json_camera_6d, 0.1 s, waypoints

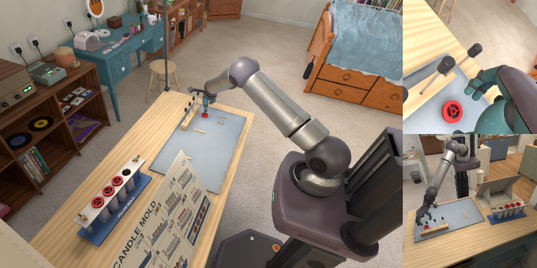R 23 -147 1321, -7 72 69, 3 -69 72, 54, tips 15 13 124, 24 81 125, 7 81 125, -10 40 66, -22 39 59. Base. Camera 891, 8 -71 -70
{"arm": {"position": [0.023, -0.147, 1.321], "rotation": [-0.997, -0.070, -0.032, 0.025, -0.693, 0.721], "gripper": 0.054, "thumb": [0.015, 0.013, 0.124], "index": [0.024, 0.081, 0.125], "middle": [0.007, 0.081, 0.125], "ring": [-0.010, 0.040, 0.066], "little": [-0.022, 0.039, 0.059]}, "base": [0.000, 0.000, 0.000]}

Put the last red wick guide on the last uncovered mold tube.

{"arm": {"position": [0.025, -0.157, 1.334], "rotation": [-0.995, -0.098, -0.012, 0.060, -0.696, 0.716], "gripper": 0.055, "thumb": [0.014, 0.012, 0.124], "index": [0.024, 0.081, 0.125], "middle": [0.007, 0.081, 0.125], "ring": [-0.010, 0.040, 0.066], "little": [-0.021, 0.040, 0.059]}, "base": [0.000, 0.000, 0.001]}
